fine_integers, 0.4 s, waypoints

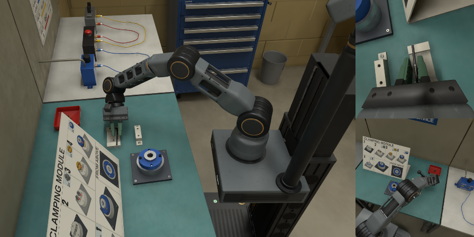R 570 -73 28, -7 71 -71, 100 9 0, 16. Base. Camera 390 777 903, -5 -73 -68, -100 3 4
56972,-7311,2781,-16691,-18225,-6887,1565,0,0,0

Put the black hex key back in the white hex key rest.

56866,-7301,4982,-16673,-18227,-6885,2966,1,2,3
